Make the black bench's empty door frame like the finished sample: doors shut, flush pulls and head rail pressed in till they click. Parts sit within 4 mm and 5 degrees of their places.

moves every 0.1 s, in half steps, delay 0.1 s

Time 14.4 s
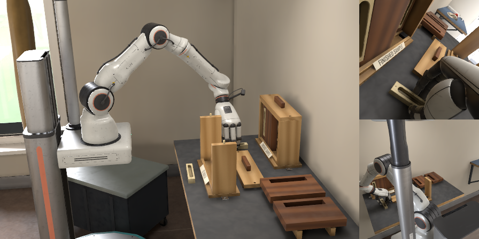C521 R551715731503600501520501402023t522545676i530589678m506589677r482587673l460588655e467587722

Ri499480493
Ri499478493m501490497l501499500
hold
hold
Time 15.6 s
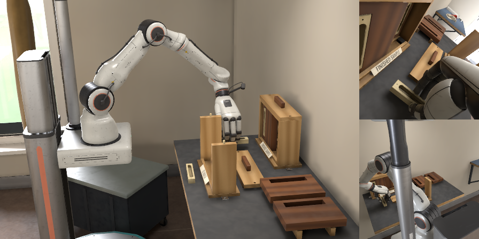C521 R551705731503600501520501402020t523547676i529589678m506588678r483585673l461587655e464583720

R498392498t500533487
R500392498
R500394498
R500394498
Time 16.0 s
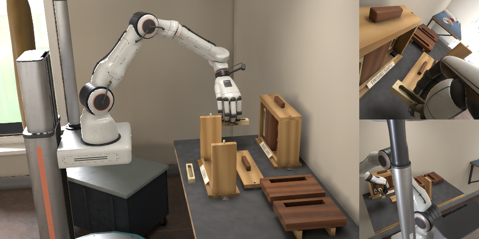C521 R551682731503600502520501402020t523547676i529589678m506588678r483585673l461587655e456574716

R498396498t499532487
R498392498
R500400500
R500436500
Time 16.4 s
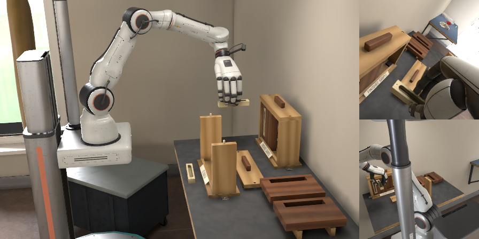C521 R551659731503600502520501402020t523547676i529589678m506588678r483585673l461587655e450569712

hold
R498500498
hold
hold
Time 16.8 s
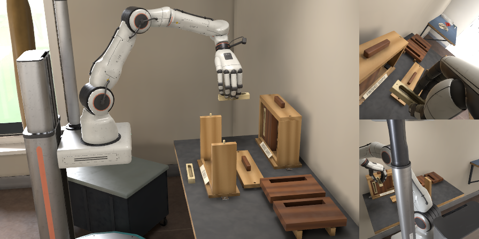C521 R551654731503600501520501402020t523547676i529589678m506588678r483585673l461587655e449568712

B500495500
B501487500
B501477500
Rt498532487r500495498 B502468500
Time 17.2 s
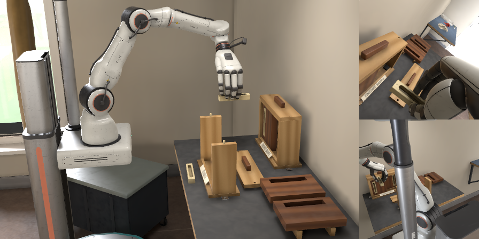C521 R551654727503600501520500402020t523547676i529589678m506588678r483585673l461587655e449568709

B502460500
B503453500
B503446500
B503441500
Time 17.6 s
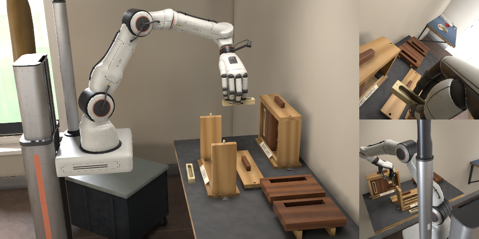C521 R554654709503600501520500402020t522547676i529589678m506588678r482585673l461587655e452568693

B503437501
B504434501
B504431500
B504430500
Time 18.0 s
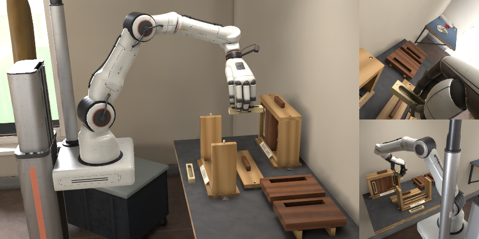C521 R559654682503600501520501402020t522547676i529589678m506588678r482585673l461587655e456568666

B504432500
B503434500
B503438500
B503441500
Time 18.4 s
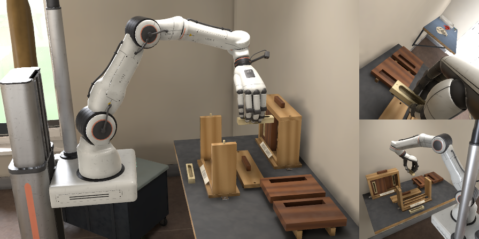C521 R563654652503600501520501402020t522547676i529589678m506588678r482585673l461587655e461568637

Rt497532488 B503448500
B503455500
B502463500
B502471500
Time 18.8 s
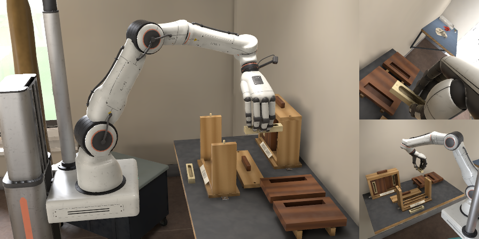C521 R567654631503600502520501402020t522546676i529589678m506588678r482586673l461587655e465568614

B501480500
B501489500
Rt498531488i500480493m500492497
hold
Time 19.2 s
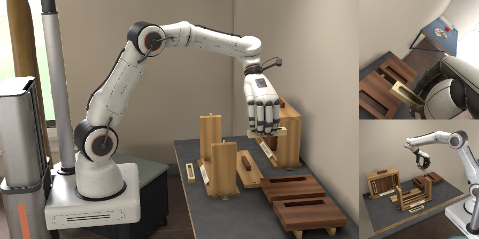C521 R568654623503600502520501402020t521546676i529588678m506588678r482586673l461587655e466568604

hold
hold
hold
R504494499498500500500
R512496500496500501500
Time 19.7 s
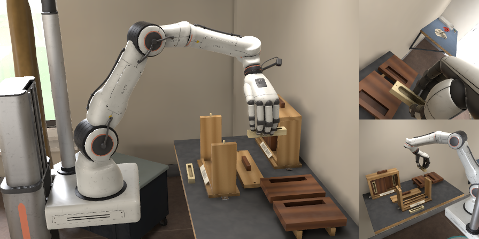C521 R568654624503600501520501402021t521546676i530588678m505588678r482586673l461587655e466568605

R526516502493502503500
R536544504491502503500
R546576503489502502500
R552600504487502504500
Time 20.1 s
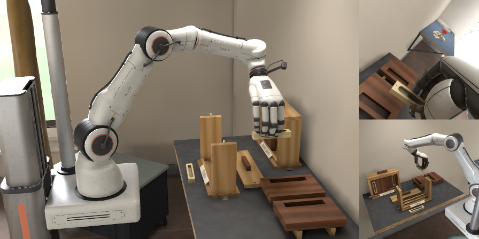C521 R574658624501600496519496402021t521546676i530588678m505588678r482586673l461587655e473574608

R556616505485502504500
R552610504486502502500
R542596503488502500500
R534580501492502501500
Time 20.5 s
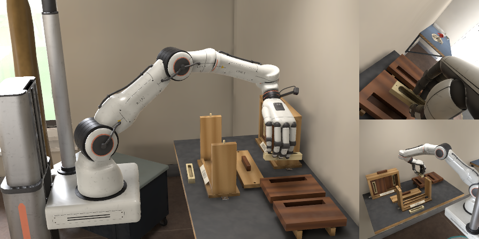C521 R585681625497599485517486402021t521546676i530588678m505588678r482586673l461587655e489594617

R522554500496500499500
R512530498498500498500
R504512499
hold
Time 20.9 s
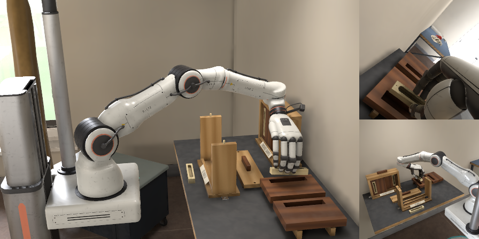C521 R591694625495598480516481403021t521546676i530588678m505588678r482586673l461587655e496609621

hold
hold
R498504502
R497510506500498500500
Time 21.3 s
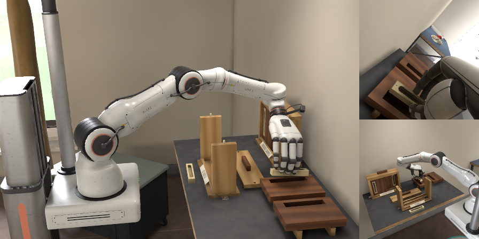C521 R591695625496598481516481403021t521546676i530588678m505588678r482586673l461587655e496609621

R497514508
R497512506
R497512504
R498512502
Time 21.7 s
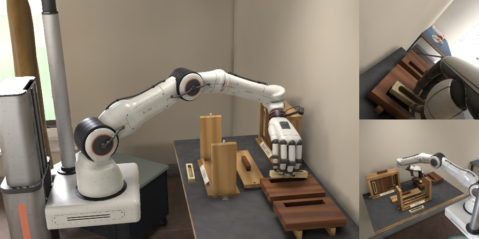C521 R591698627496598480517481403021t521546676i530588678m505588678r482586673l461587655e496611622

R502506502
R506502503502498500500
R502504498509498497500
R497508491515498494500
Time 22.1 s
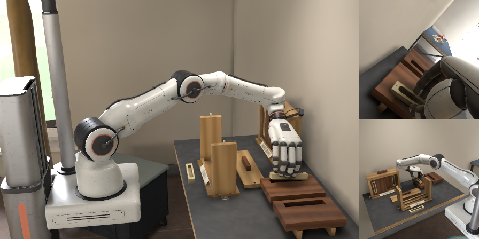C521 R591700628496598481517482403021t521546676i530588678m505588678r482586673l461587655e497613622

R496508489517500493500
R496506489517500493500
R496506489517500495500
R493510491515500496500
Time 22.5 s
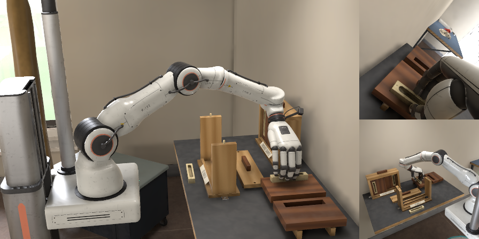C521 R591702627501600492517492402021t521546676i530588678m505588678r482586672l461587655e495604618

R495508493509500497500
hold
hold
Rt498524492i499485495m501494498r501496498
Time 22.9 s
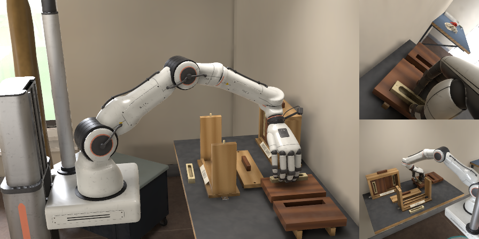C521 R591703627503600499517498401021t521546676i530588678m505588678r482586672l461587655e493599616

R498496498t499508498i500495498m500498499r500499499
Rt500499500i500501500m500501500r500501500
R498496498t500499500i500501500l500502500
R498494498t500499500i500502500m500502500r500502500l500503500
R498492498t500499500i500502500m500502500r500503500l500503500
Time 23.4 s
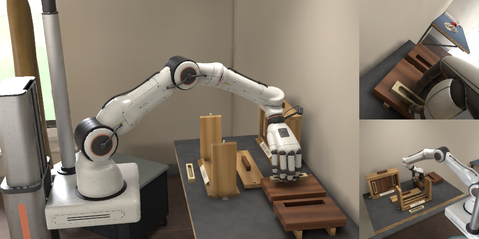C521 R591703627503600499517498401025t522543676i530590678m505589678r482587672l461587655e493599616

R498480498t500495500i500505500m500506500r500508500l500507500
R498470500502500500500t500490500i500509500m500510500r500513500l500513500
R498476514512504502500i500507500l500512500
R500492526521508505500
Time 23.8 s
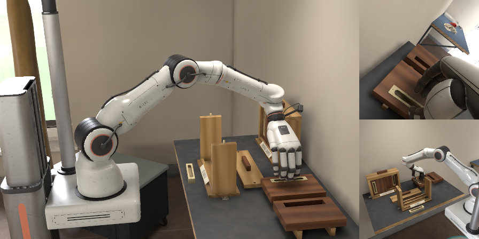C521 R591699627503600499517499402037t522538676i530596678m505596678r482596672l461596655e492597615

R501500531525508508500
R501502531523508508500
R499512518515506505500
R497524504
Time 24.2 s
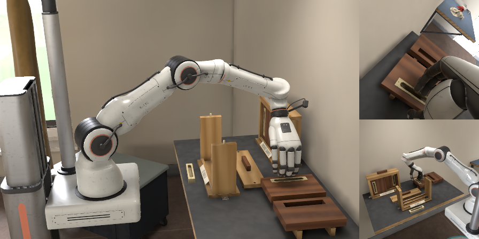C521 R591699634498599515511515402045t521533676i530600678m505600678r482601672l461603655e494599614

R498530498
R498526498
R498530500
R497534504m501504503
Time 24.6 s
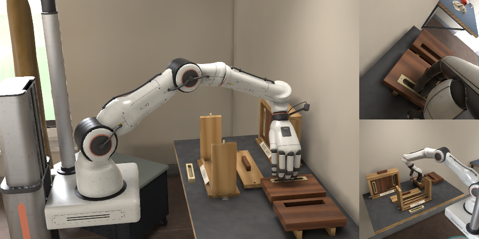C521 R591703635498598517509517402044t521533676i530600678m505597675r482601672l461603655e495601614

R497532504m501506504
R497530506i500503500m501506505
Ri500503501m501507506
Ri500504501m501508506
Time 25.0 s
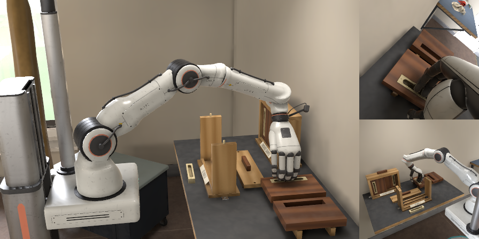C521 R591703634498599516509516402042t521533676i530598677m505596674r482601672l461603655e496602614

R497526506t500502500m501507506r500498500l500498500
R497512506i500503501m500503505r500497500
R499492506t500502500i500502500m500502504l500498500
R499472504i500498500m500505503
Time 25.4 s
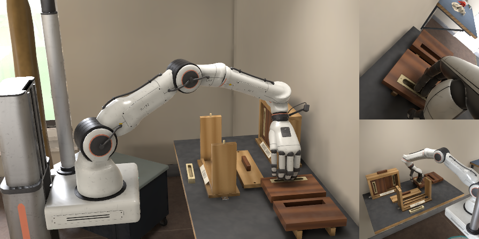C521 R591703635498599516509516402042t522535676i530600678m506597676r482599672l461602655e495602614

R495454503502496498500t500507499i500494499m500501500
R484456512497486493500t500508499i500494499
R468474525489474490500t500508499i500495499m500498499
R451486541484464487500t500496501i500502501m500501501
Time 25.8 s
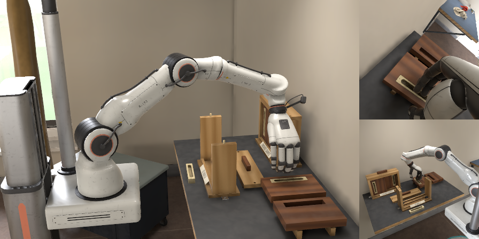C521 R589696637499599515517515403033t522542675i530594677m506599677r482598672l461601655e492596614

R439484551482456485500t499493501m500498501
R424484559482448485500
R409488562484442485500i500501500m500498500
R399494563488442488500
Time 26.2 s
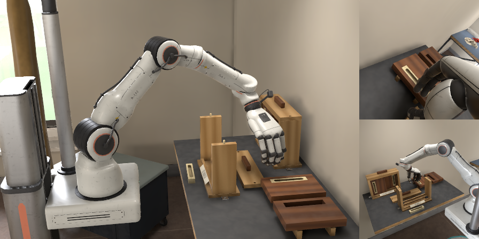C521 R575693648507600503551499414039t521536676i530597678m506597678r482598672l461601655e478583618

R393500558491444492500
R391506549494446497500
R386510540496450499500
R381516534498452502500
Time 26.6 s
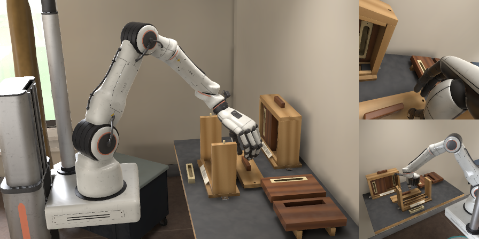C521 R552693661513599501582490444040t521536676i530597678m506597678r482598672l461601655e460570617

R382518526499454506500
R384520514501456508500
R381524507500458510500
R389524498500464510500
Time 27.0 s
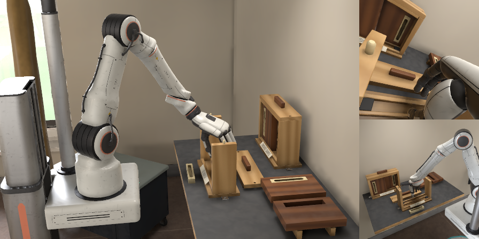C521 R526698666510599503597491476040t521536676i530597678m506597678r482598672l461601655e447562611

R398524494500468510500
R412520490500472510500
R429516489500478510500
R455512489499486508500
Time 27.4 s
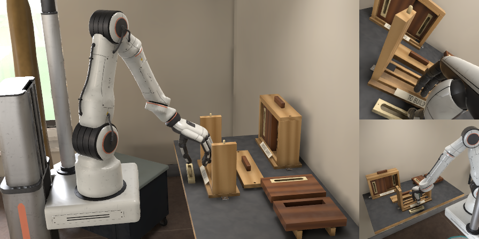C521 R504703665504600504600496500040t521536676i530597678m506597678r482598672l461601655e438558605

R475508492499492506500
R490502496
hold
hold
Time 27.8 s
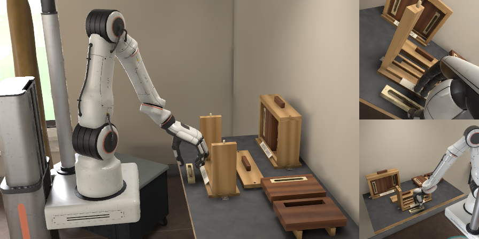C521 R499704664501600503600499506040t521536676i530597678m506597678r482598672l461601655e436557602

hold
R500500498
R499510506
R498530522500500502500
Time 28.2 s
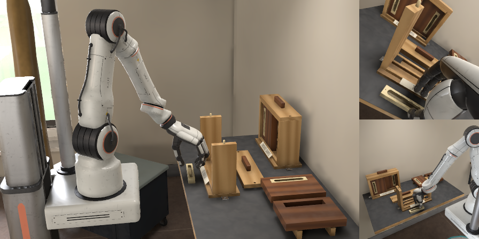C521 R499705664500600503600500505040t521536676i530597678m506597678r482598672l461601655e436557602

R498542526
R500540512
R500528500
R497520495
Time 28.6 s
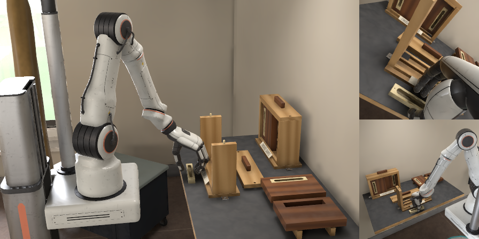C521 R499713668499600503600501505040t521536676i530597678m506597678r482598672l461601655e440560611

R496512497
hold
R498500498500500500500
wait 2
R500498498t500505500i500494500m500494500r500495500l500495500
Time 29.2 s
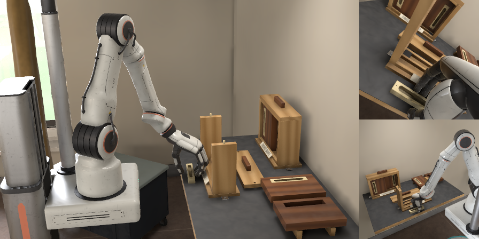C521 R498716668499600503600501505040t521536676i530597678m506597678r482598672l461601655e442562614

Rt500510500i500488500m500488500r500490500l500489500
Rt500511501i500488500m500488500r500489500l500488500
Rt500508501i500494500m500494500r500496500l500495500
Rt501505498i500496498m500499498r500495500l500495500
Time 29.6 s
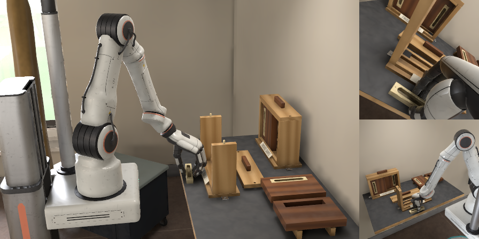C521 R498715668499600503600501505023t521543678i530588679m506587679r482587672l461589655e442562614

Rt502519493i499489496m500495497r500495500
Rt503527490i499485495m500493497
Rt503529489i499484494m500492497r501497499
Rt503532488i499481493m501491496r501495498
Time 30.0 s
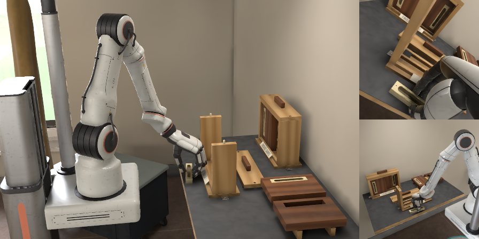C521 R498716668499600503600501505021t522545676i530588678m505587678r482585673l461586655e442562614

Ri499480493
Rt502533487i499479492r500496499
hold
R500494498t501532487
R500486498t501531488i499479493
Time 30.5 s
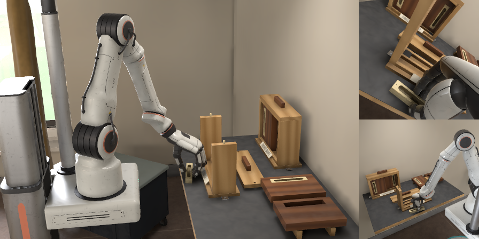C521 R498716668499600503600501505020t523546676i530588678m506587678r482584673l461586655e442562614

R500476498
R500462500
R502444500
R504424501500500498500
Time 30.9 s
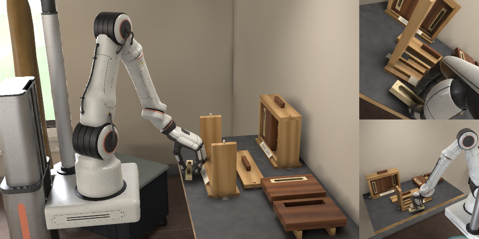C521 R499711668499600503600501505020t523546676i529588678m506587678r482584673l461586655e439560610

R506408499
R507394497498500500500t500530489i499480493r501496498
R507386495
R512382488496498501500
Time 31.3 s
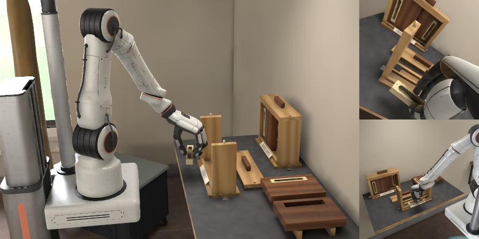C521 R500692668501600503600499505020t523546676i529588678m506587678r482584672l461586655e432555595

R522390479493496503500
R535392469491494505500
R547400459487492504500
R556412452483490505500
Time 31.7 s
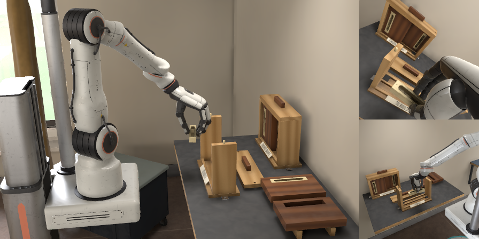C521 R504667664499600499600501508020t523546676i529588678m506587678r482584672l461586655e423553580

R563422447480488509500
R568432444479486515500t499530489i500480493m500492497r500497499
R568446442479484517500
R570460442481482519500
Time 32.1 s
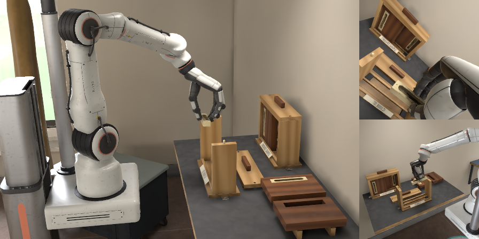C521 R517650652493599486598510516020t522546676i529588678m506587678r482584672l461586655e422553579

R570470442482478521500
R570482442486476524500
R570494442490472527500t499529489
R568506442494470525500
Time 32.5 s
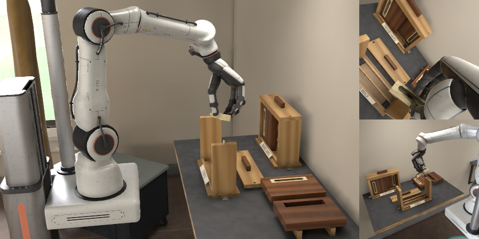C521 R531643640479594472591529529020t522546676i530588678m505587678r482585672l461586655e432554586

R568516442498466526500
R566524442504464525500
R569532438510462524500
R567538438515460523500
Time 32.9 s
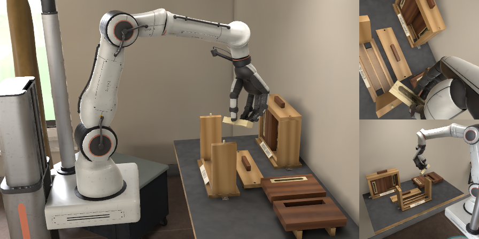C521 R546646627469588463573547550021t522546676i530588678m505587678r482585672l461586655e450558591

R565546437519458519500
R563552437524458514500
R563558433529458511500
R563564433532458505500
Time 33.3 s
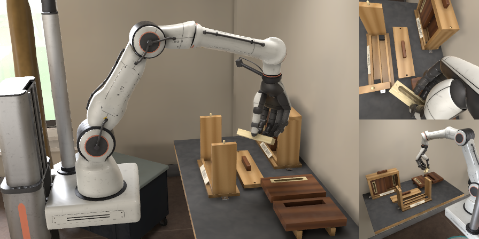C521 R561656614467588465546547575021t522546676i530588678m505587678r482585672l461586655e471567589

R563568433536458500500t498529489
R561570433540458492500
R560574431543460487500
R557576434542464480500
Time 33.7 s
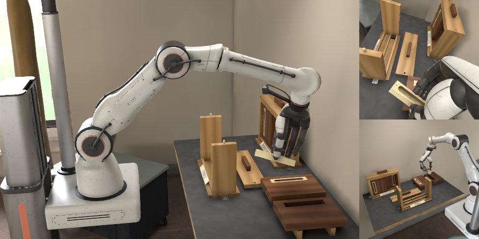C521 R575671601475595480517524596021t521546676i530588678m505587678r482585672l461586655e489582580

R555578434541468474500
R548568441537474473500
R539556449530478475500
R528542464522484477500
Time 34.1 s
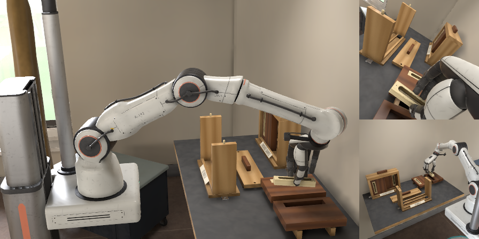C521 R589688589493600507494493600021t521545676i530588678m505587678r482585672l461586655e501601567

R516528478515492484500
R508514489508496491500
hold
Rr501495498
